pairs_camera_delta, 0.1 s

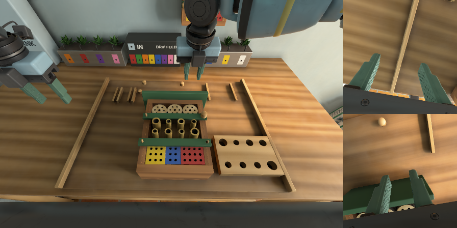R 71 -129 458, 1 47 88, 100 1 -1, 30. L -319 -42 371, 1 60 80, 100 1 -1, 61. Base. Head 0 53. Camera 436, 0 -60 -80

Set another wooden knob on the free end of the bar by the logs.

R: position x=-10 y=-35 z=+37 rotation rx=+3.9 ry=+0.0 rz=+0.1 | L: position x=+0 y=+0 z=+0 rotation rx=+0.0 ry=+0.0 rz=+0.0 | base forward=+0 left=+0 turn_left=+0.0
